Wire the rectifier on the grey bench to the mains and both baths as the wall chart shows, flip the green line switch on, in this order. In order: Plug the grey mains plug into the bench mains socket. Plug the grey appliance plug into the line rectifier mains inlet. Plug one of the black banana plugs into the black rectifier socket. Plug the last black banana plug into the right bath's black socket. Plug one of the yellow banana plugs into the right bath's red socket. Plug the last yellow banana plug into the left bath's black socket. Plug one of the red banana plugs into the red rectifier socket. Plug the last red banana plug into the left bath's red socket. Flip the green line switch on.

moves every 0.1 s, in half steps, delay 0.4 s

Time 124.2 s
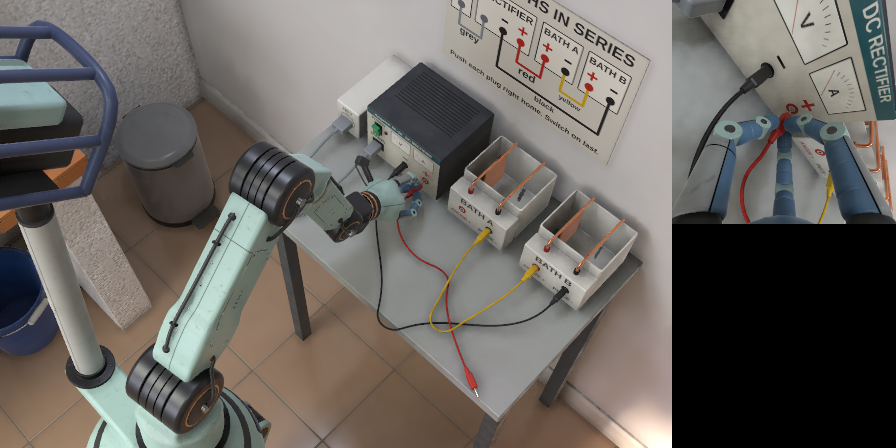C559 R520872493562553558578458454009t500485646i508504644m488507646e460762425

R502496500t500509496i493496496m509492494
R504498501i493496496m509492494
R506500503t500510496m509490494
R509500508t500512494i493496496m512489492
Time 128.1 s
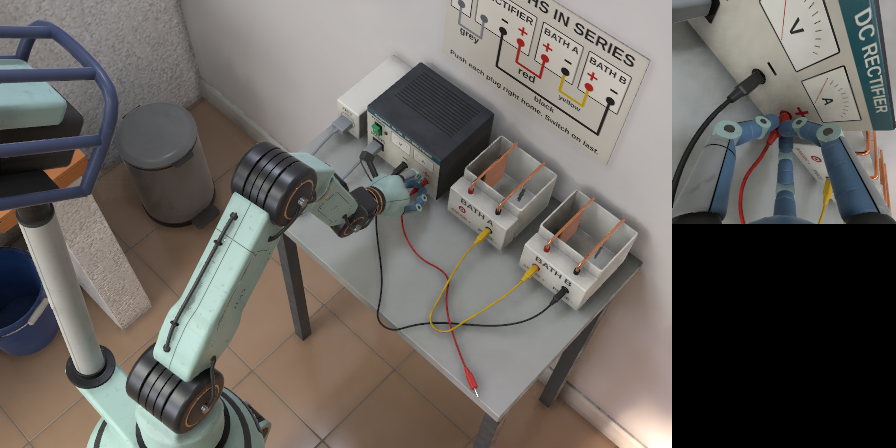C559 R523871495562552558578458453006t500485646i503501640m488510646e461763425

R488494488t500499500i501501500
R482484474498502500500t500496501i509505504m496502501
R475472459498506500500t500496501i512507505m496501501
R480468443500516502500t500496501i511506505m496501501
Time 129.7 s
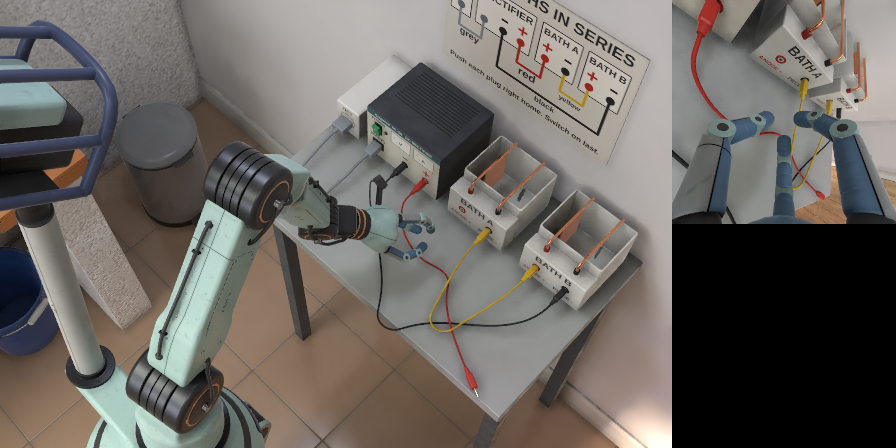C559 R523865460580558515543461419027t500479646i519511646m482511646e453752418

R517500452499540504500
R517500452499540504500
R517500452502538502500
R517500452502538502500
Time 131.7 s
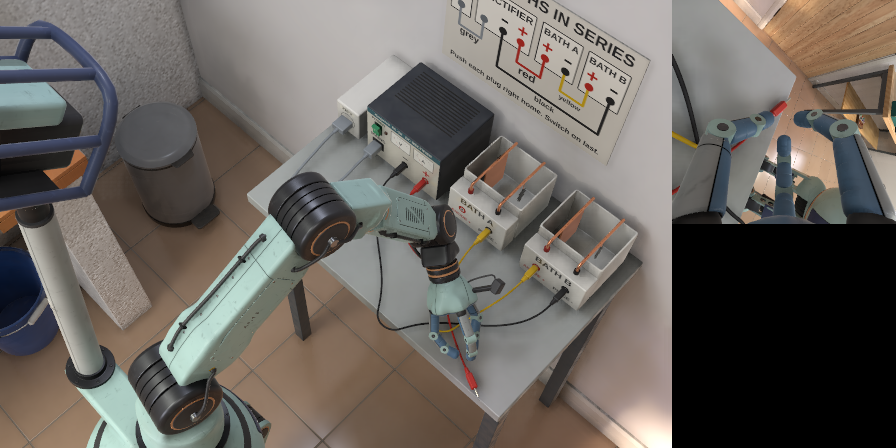C559 R541871401524570433430465438027t500479646i519511646m482511646e475764412

hold
hold
R502508490
R509516473500496500500
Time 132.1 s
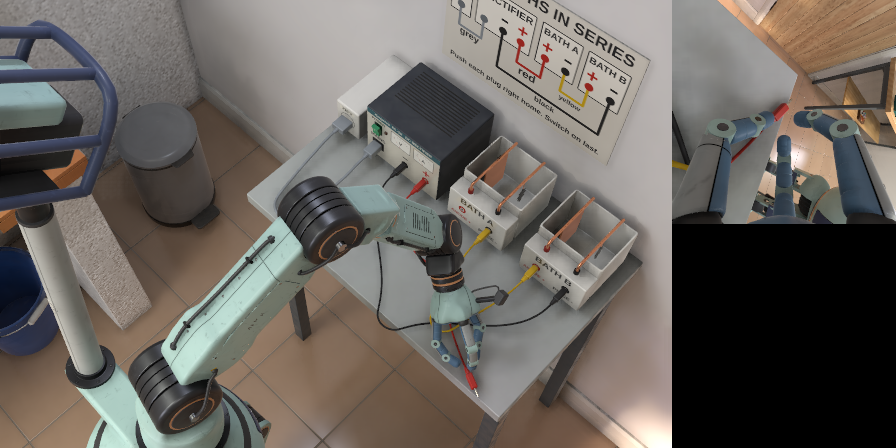C559 R541875399523570432428465440027t500479646i519511646m482511646e478767411

R512522470
R508524477
R504522489500498500500
R501516494t500501500i499499500
R501510496t500502499i497498499m502499499
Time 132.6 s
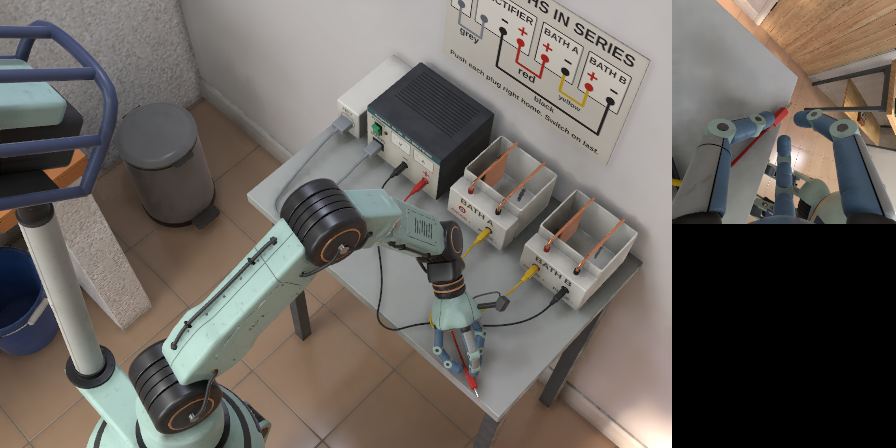C559 R543877395524570432429465439027t500479646i519511646m482511646e479768411

R500504498t500506498i493496497m507496497
R500504500t500504500i496498500m503498500
hold
R500502500t500502502i499499502m501499502
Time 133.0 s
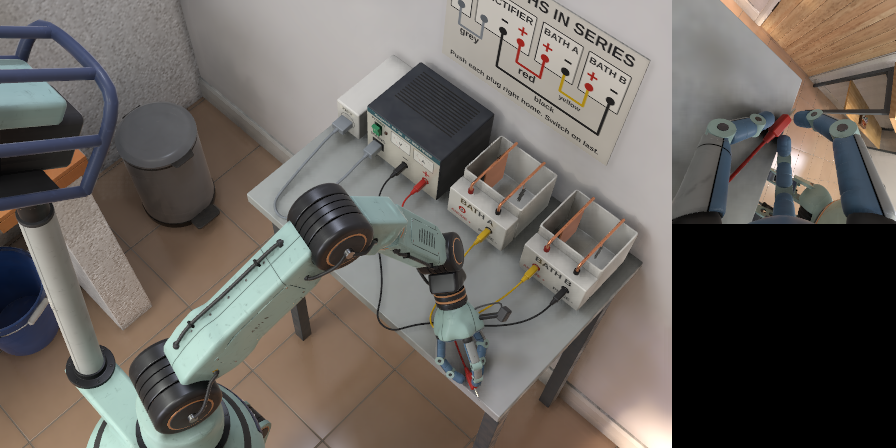C559 R543881393525570433430465438026t500479646i518510646m482511646e481770410

R500504500t500503501i497498501
Rt500503500i496498500m503498500
Rt500498500i495497500m499500500
Ri495497500
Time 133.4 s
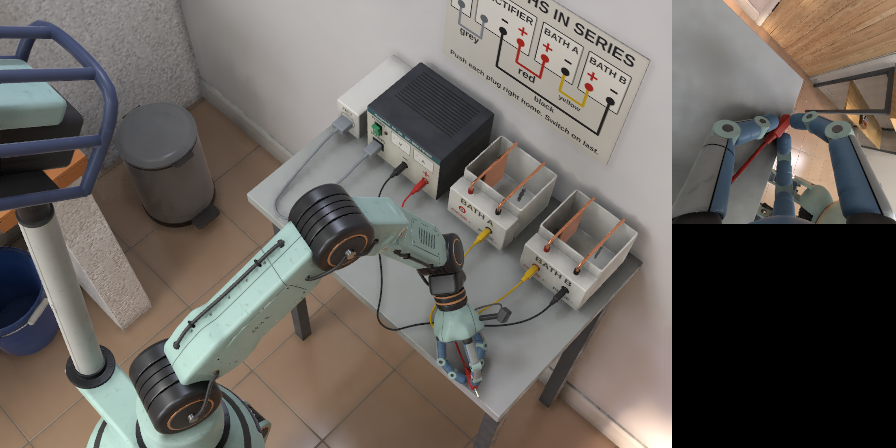C559 R543882393525570433430465438017t500484646i514508646m485509646e482770410

Ri495497500
Ri495497500
R500504500t500501500i496498498m503497499
Rt500504499i493496495m507495497
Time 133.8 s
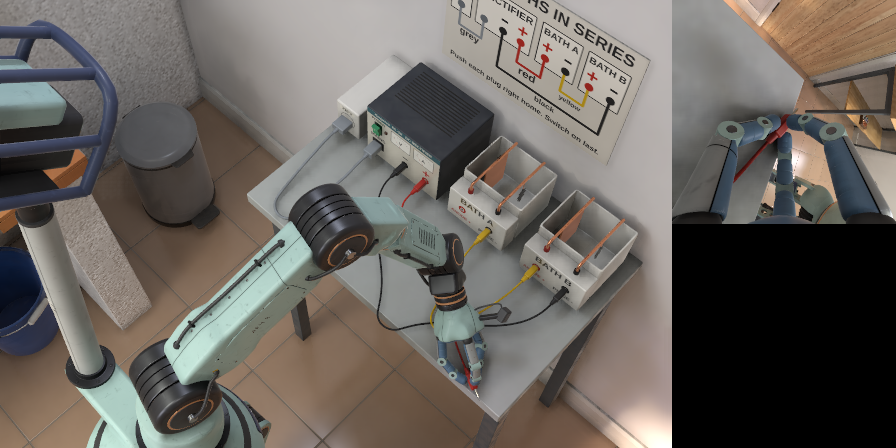C559 R544882393525570433430465438011t500486646i510506647m486509647e482770410

hold
Ri492496495
R500496500500498500500t500504498i491495494m507495496
R500482500500496500500t500505497i490495494
R498468502498486500500t500506497m509494495
R493458505496474499500i498499499
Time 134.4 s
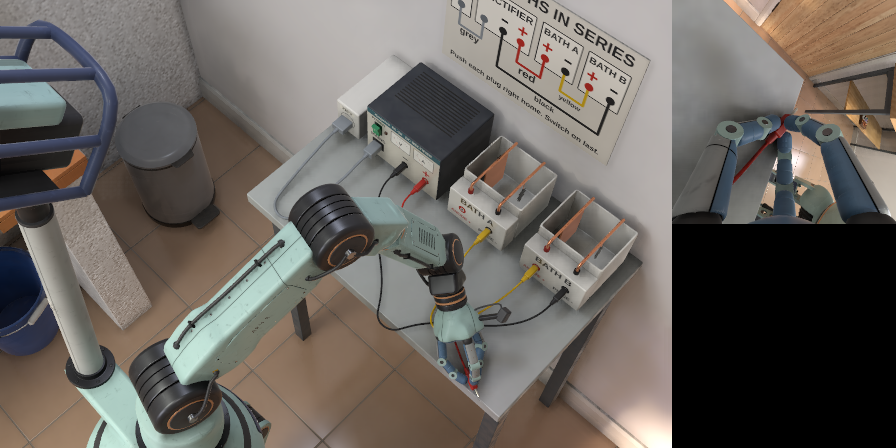C559 R543882393525569432430465438009t500487646i508504647m487508646e482771410

R490458508496466497500i499499500m508493495
R488460512496464497500
R487462514496464497500i499499500
R489464514496464497500
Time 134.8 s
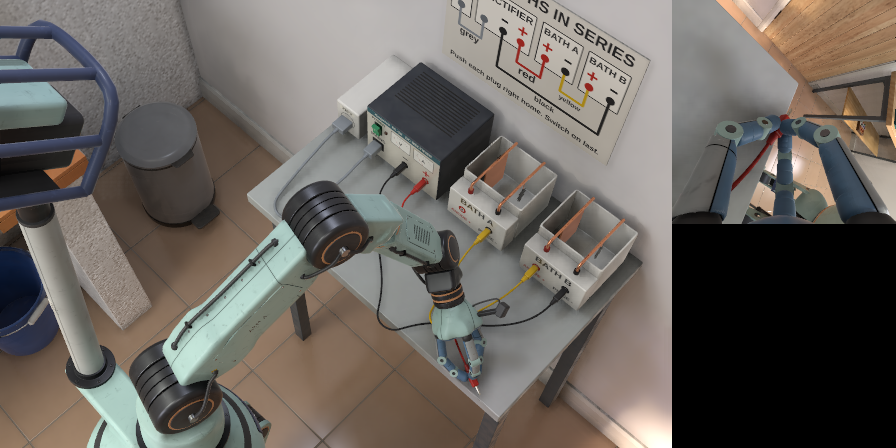C559 R543877393530569434435464433004t500487645i503502644m488508646e480767410

R487466514496464497500t500507497m507492496
R487464514496464497500
R487464516496464497500
R487466518496462497500i500499500m507492495
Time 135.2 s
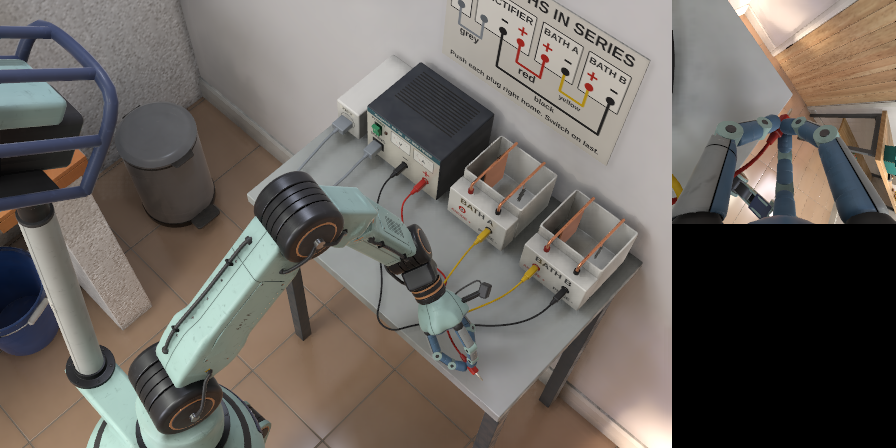C559 R541869396549566443454463419005t500487646i503502644m488508646e471757407

R486468520499462496500
R485470524500464498500
R485470526500464498500t500508496m506491495
R485470528500464500500
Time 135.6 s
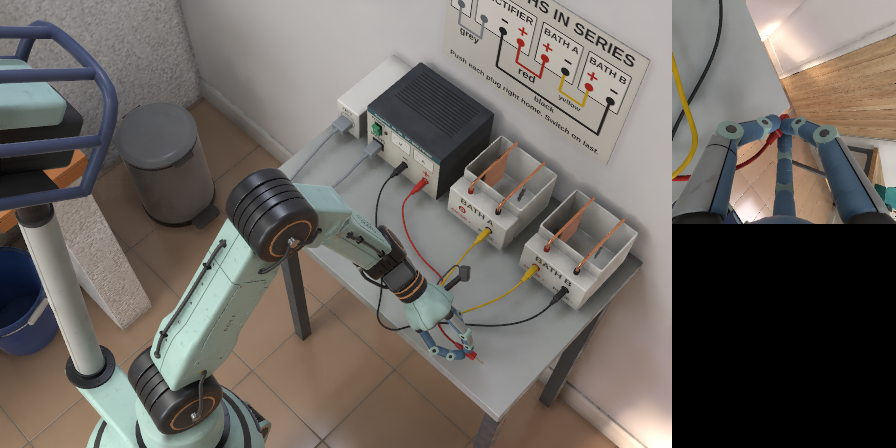C559 R539861400564563456477462411005t500487646i503502644m488508646e462749403

R484472530500464500500t499509495i499500499m508490494
R484474532500462500500t499508496m507491495
R486476532500462500500t499509495m508490494
R486476532500464500500t499510495i498499500m509489493
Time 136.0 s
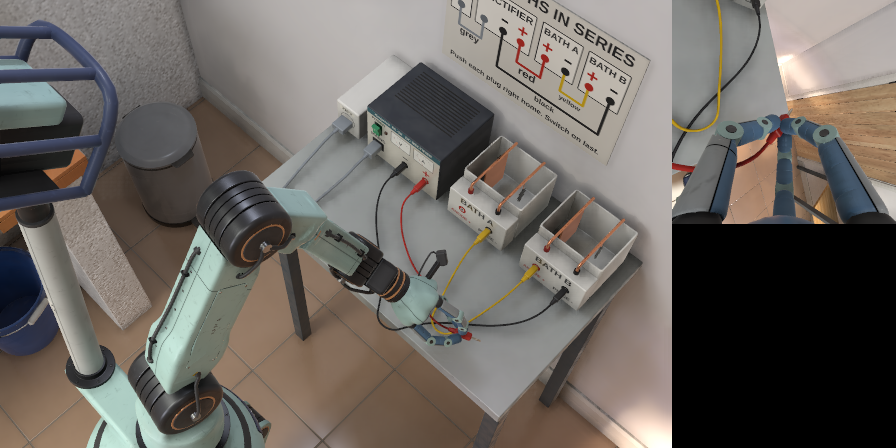C559 R536854406575561475501461408005t500487646i503501645m488508646e454742398

R486476532502462500500t499509495i499499500m508489493
R486478534502462500500t499508496i500500501m507490494
R485480536500462500500i500499500m508490494
R487482538500462500500m507491495
